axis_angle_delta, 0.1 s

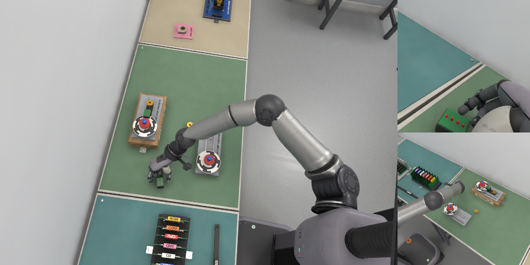R 581 -127 880, -16 47 -87, 95 30 0, 24, tips 13 14 104, 13 65 105, 6 37 63, -8 34 56. Base. Camera 475 132 1894, 1 -43 -90, -98 -20 9

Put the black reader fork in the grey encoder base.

position: 0.0 0.0 0.0; gripper: 1.8; thumb: 0.0 0.4 0.0; index: 0.0 -0.4 0.0; middle: 0.0 0.0 0.0; ring: 0.0 0.0 0.0
base: 0.0 0.0 0.0
